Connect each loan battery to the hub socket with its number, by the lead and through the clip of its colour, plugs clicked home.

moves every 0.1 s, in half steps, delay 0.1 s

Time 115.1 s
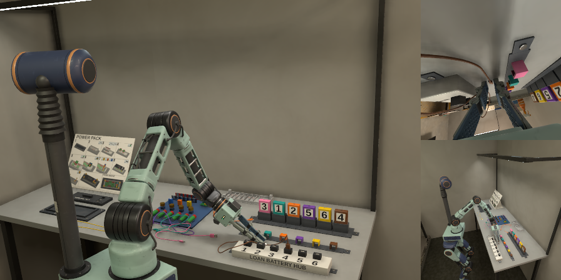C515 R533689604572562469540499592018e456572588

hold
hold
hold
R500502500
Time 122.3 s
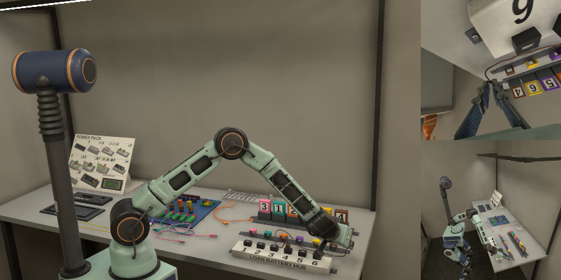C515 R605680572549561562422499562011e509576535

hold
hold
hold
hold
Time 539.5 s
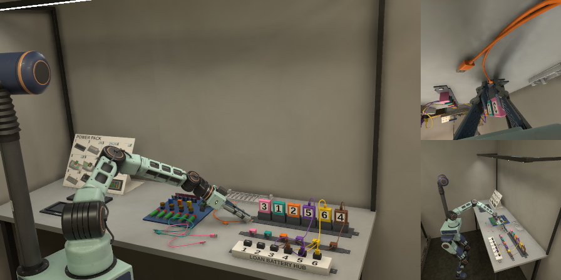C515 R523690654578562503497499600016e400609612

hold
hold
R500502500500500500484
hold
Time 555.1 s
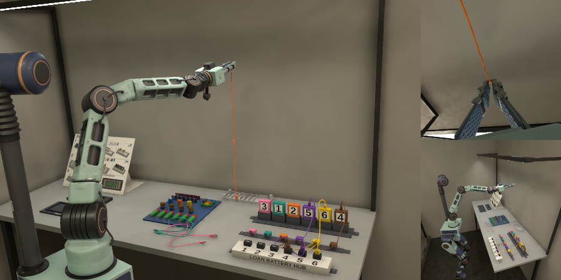C515 R516533681556483581418499557010e410547568

hold
hold
hold
hold
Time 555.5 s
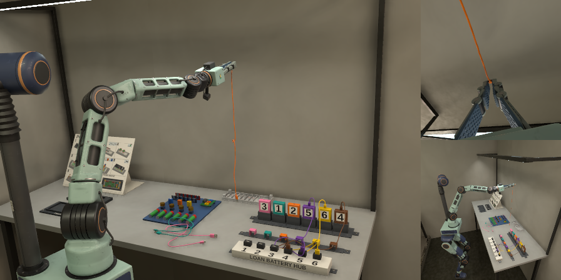C515 R516533681556483581418499557010e410547568

hold
hold
hold
hold
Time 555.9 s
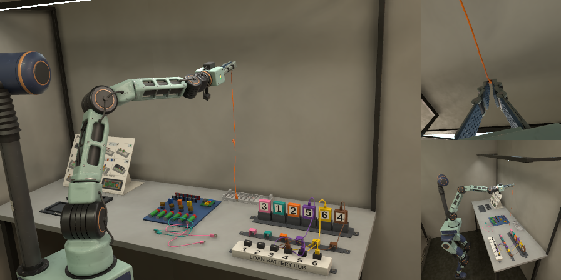C515 R516533681556483581418499557010e410547568

hold
hold
hold
hold
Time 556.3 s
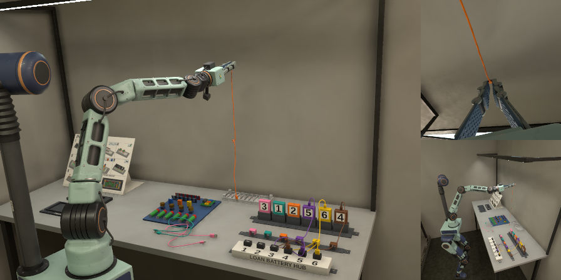C515 R516533681556483581418499557010e410547568

hold
hold
hold
hold
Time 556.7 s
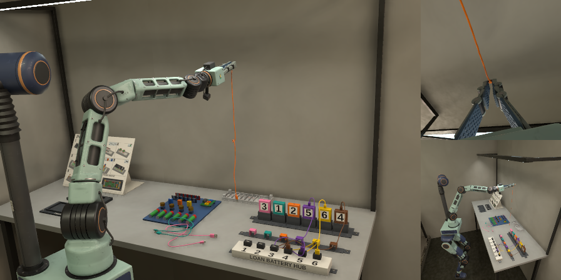C515 R516533681556483581418499557010e410547568

hold
hold
hold
hold
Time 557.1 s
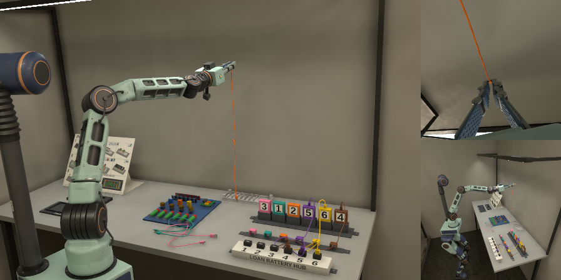C515 R516533681556483581418499557010e410547568

hold
hold
hold
hold
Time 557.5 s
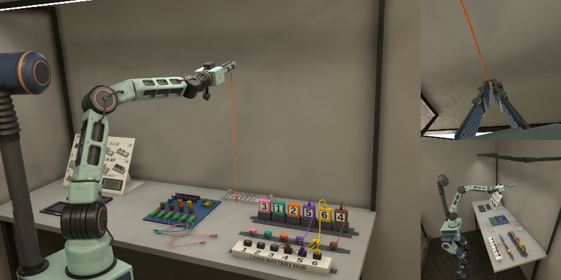C515 R516533681556483581418499557010e410547568

hold
hold
hold
hold
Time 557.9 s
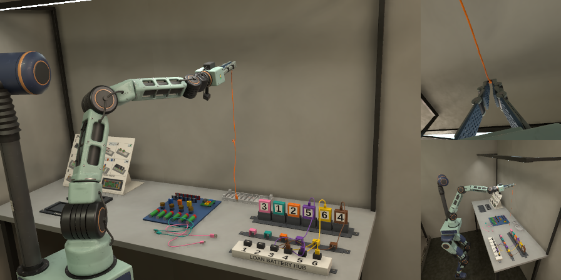C515 R516533681556483581418499557010e410547568

hold
hold
hold
hold
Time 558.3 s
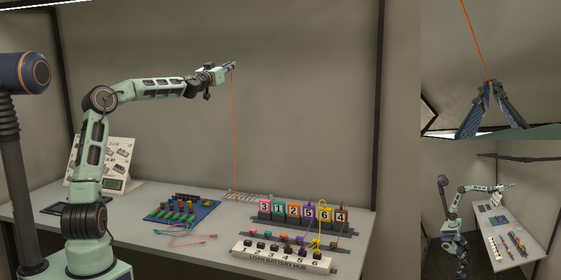C515 R516533681556483581418499557010e410547568

hold
hold
hold
hold
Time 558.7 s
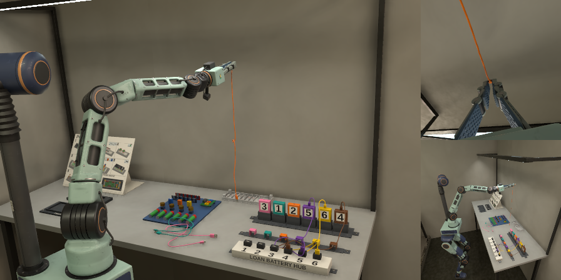C515 R516533681556483581418499557010e410547568

hold
hold
hold
hold
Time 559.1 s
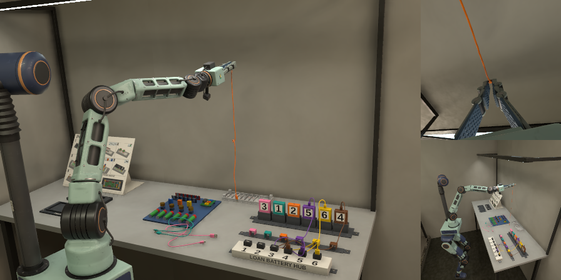C515 R516533681556483581418499557010e410547568

hold
hold
hold
hold
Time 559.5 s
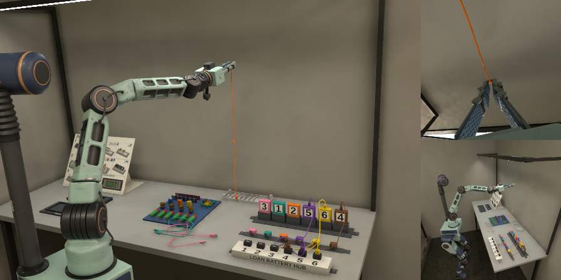C515 R516533681556483581418499557010e410547568

hold
hold
hold
hold
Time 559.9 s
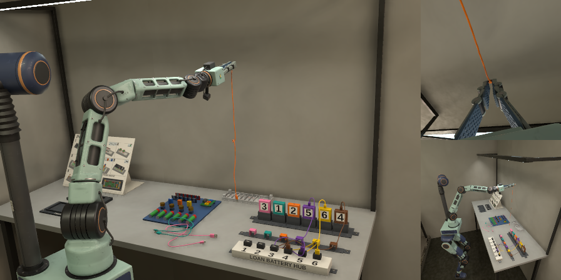C515 R516533681556483581418499557010e410547568

hold
hold
hold
hold
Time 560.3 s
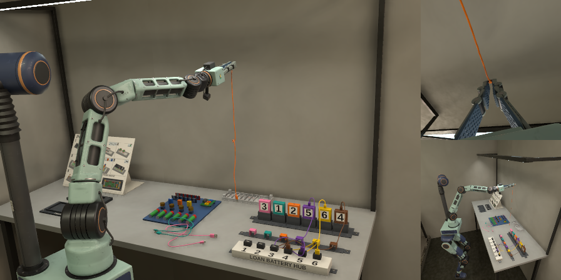C515 R516533681556483581418499557010e410547568

hold
hold
hold
hold
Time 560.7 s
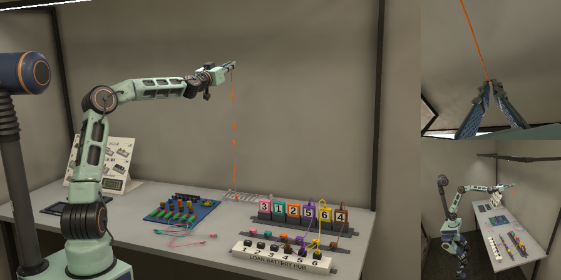C515 R516533681556483581418499557010e410547568

hold
hold
hold
hold
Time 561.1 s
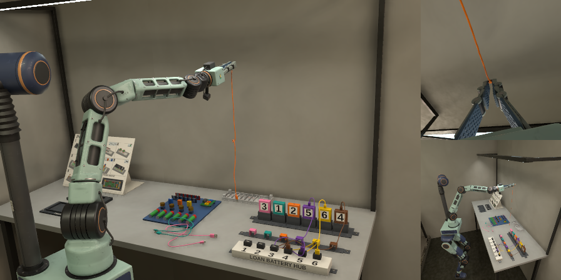C515 R516533681556483581418499557010e410547568

hold
hold
hold
hold
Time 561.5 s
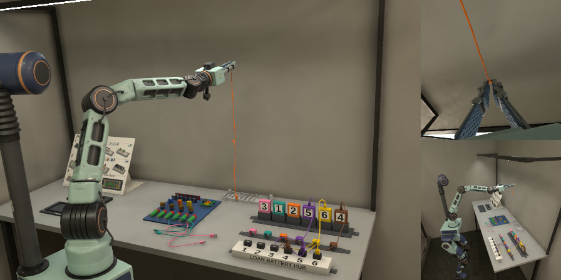C515 R516533681556483581418499557010e410547568

R498500499
R491504489503498500500
R480508477504494498500
R463516460507490495500
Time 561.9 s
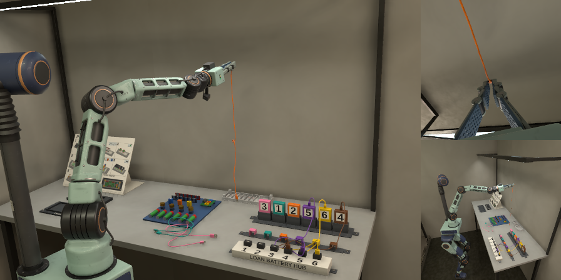C515 R515534679555482581417498556010e408546566

R449526442507486495500
R442538430505484497500
R440552426500484500500
R443570429492484503500
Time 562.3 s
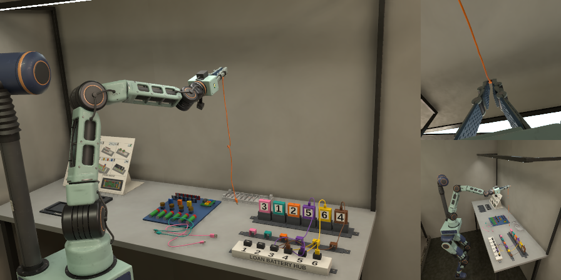C515 R504541666546477586412498547010e404539551

R449586431483486507500
R459596432478490510500
R468600430474494512500
R483604429473496513500
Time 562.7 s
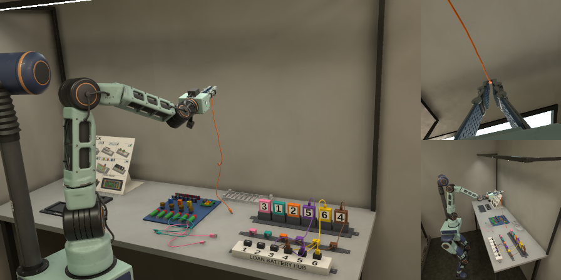C515 R494560651540490591409498540010e407535529

R498606429473498513500
R511608430472502510500
R518606431472504510500
R528604434474506512500
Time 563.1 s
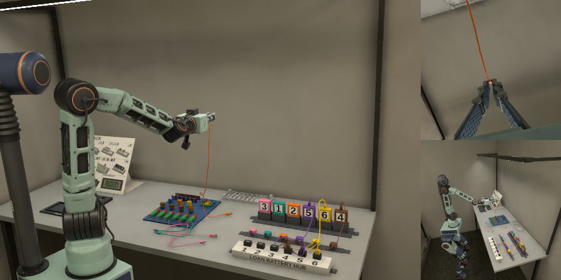C515 R494583635540511591409499541010e409535518

R541604438475508513500
R551610441475512513500
R560612441474512512500e495506615
R564608445477512511500
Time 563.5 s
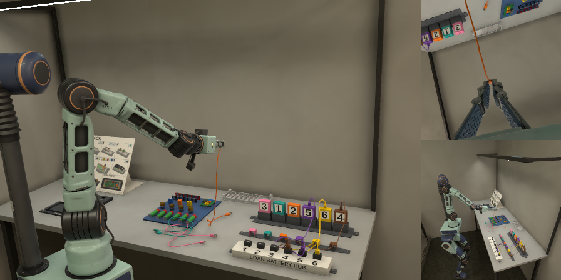C515 R503607621544531584412498547010e408535534

R568604450479512511500
R574602455484514510500
R577600458485512508500
R577598461486510507500
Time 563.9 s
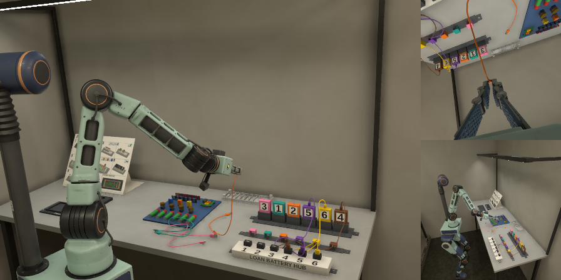C515 R518630611548546575416499554010e418545563

R580598461489510506500
R578592465490510505500
R580590466490508505500e583576548
R580586469492506506500e583580536
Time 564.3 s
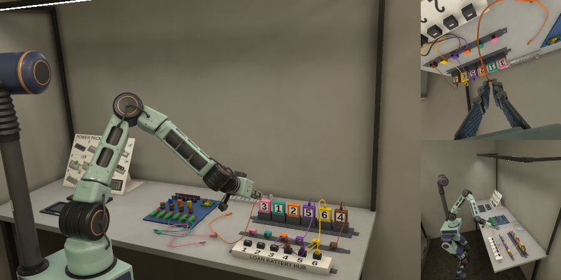C515 R536651603550555567420499560010e437561577

R579584471492504506500
R573578474493504502500
R568574477494504500500
R560564480496502502500
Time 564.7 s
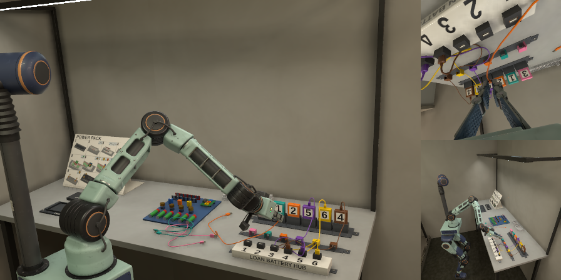C515 R553669596549560563421499562010e454578579

R550554483
R533536489
R521520494498502499500
R510508498
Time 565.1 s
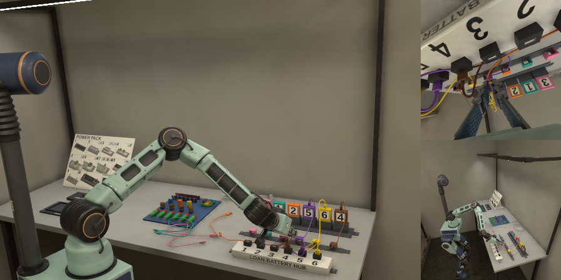C515 R563680593549561562422499562010e463587577

hold
hold
hold
hold
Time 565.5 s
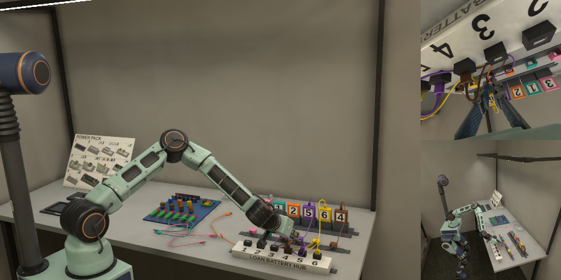C515 R563681592549562561422500563010e463588578

hold
R502498501
hold
hold
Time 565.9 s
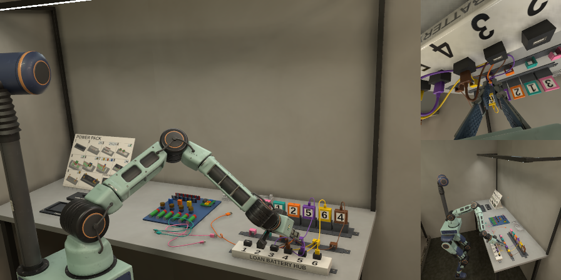C515 R563680593549562561422500563010e463587578

hold
hold
hold
hold
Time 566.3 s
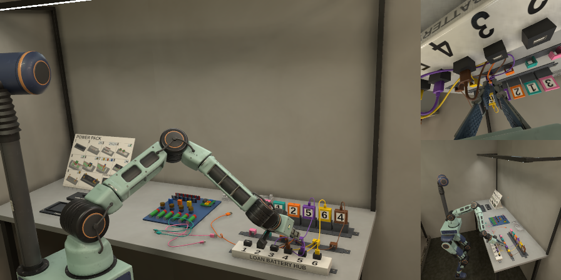C515 R564680593549562561422500563010e463587578

hold
hold
hold
hold
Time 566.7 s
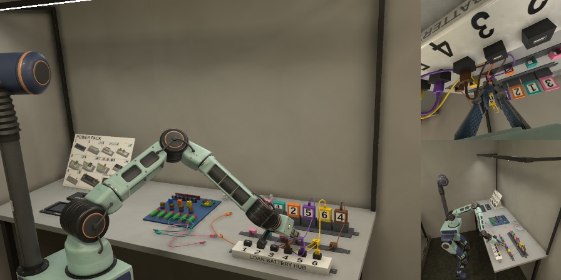C515 R563680593549562561422500563010e463587578

hold
hold
hold
hold
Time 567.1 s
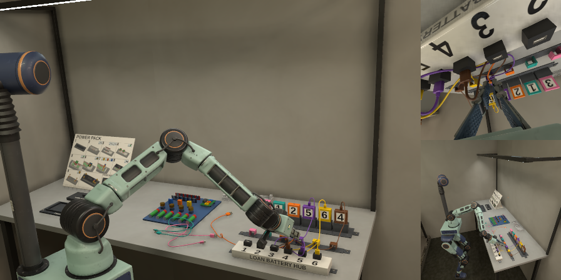C515 R563680593549562561422500563010e463587578

hold
hold
hold
hold
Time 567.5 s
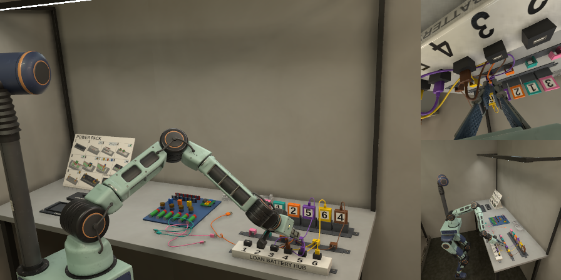C515 R563680593549562561422500563010e463587578

hold
hold
hold
hold
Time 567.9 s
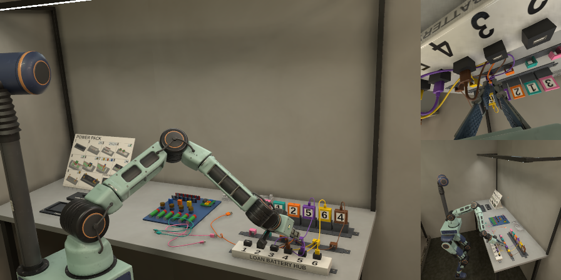C515 R563680593549562561422500563010e463587578

hold
hold
hold
hold
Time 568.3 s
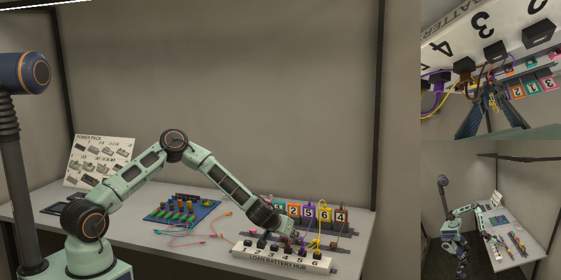C515 R563680593549562561422500563010e463587578

hold
hold
hold
hold
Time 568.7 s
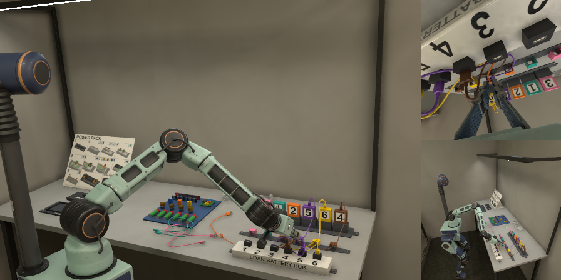C515 R563680593549562561422500563010e463587578

hold
hold
hold
hold
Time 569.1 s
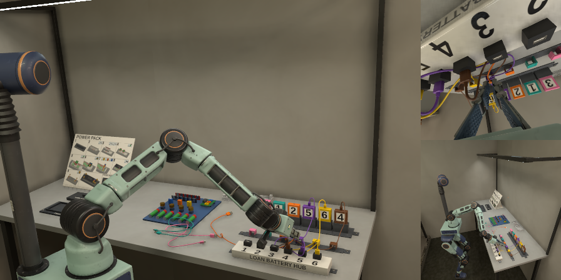C515 R563680593549562561422500563010e463587578

hold
hold
hold
hold
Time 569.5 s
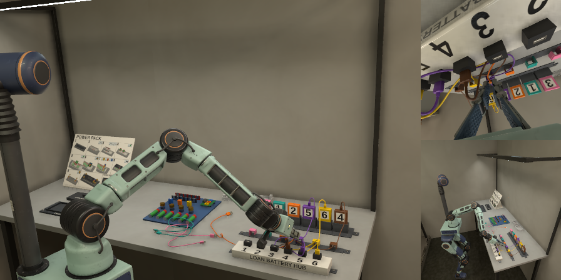C515 R563680593549562561422500563010e463587578

hold
hold
hold
hold
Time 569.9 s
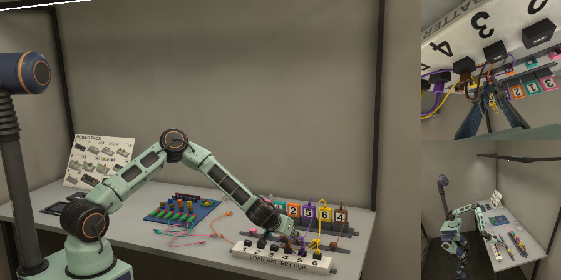C515 R563680593549562561422500563010e463587578

hold
hold
hold
hold
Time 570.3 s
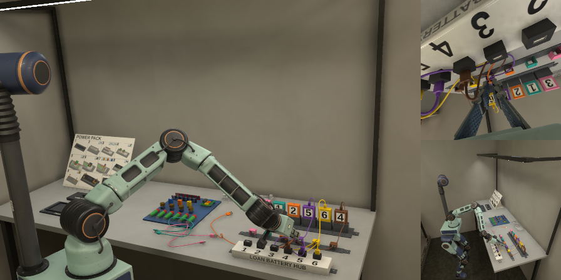C515 R563680593549562561422500563010e463587578

hold
hold
hold
hold
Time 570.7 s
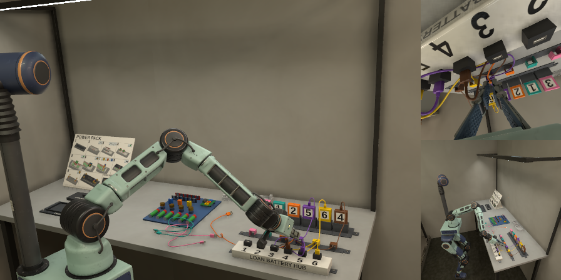C515 R563680593549562561422500563010e463587578

hold
hold
hold
R505502512500492500500
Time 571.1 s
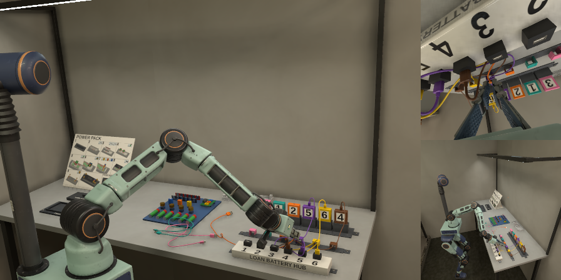C515 R563680593549562561422500563010e463587578

R509504526498484499500
R510504540498476499500
R505502549500474500500
R503504542500476500500
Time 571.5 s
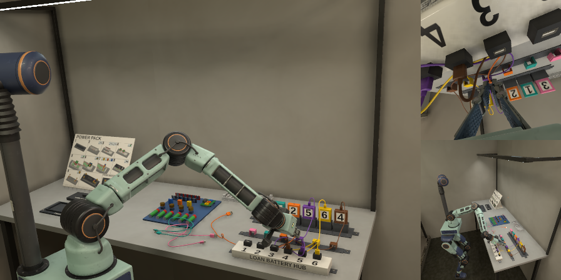C515 R565681600541562567414501551010e467592576

R501504535501482498500
R502514534501482498500
R504526538500482500500
R505532537500482500500
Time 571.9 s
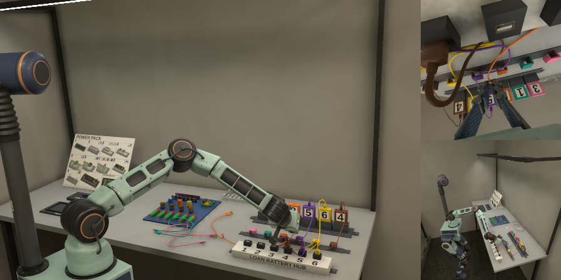C515 R566683608530562572407501538010e471599574

R508528533500482500500
R507518535500480500500
R502510537500476500500
R490502536501472498500
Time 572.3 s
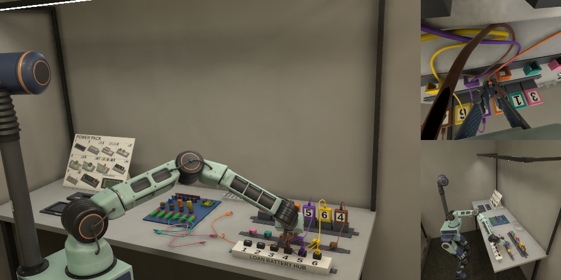C515 R567689616518563576403501523010e476609571

R478500534503472500500
R464498535503476500500
R453500533500478500500
R445500532500482500500
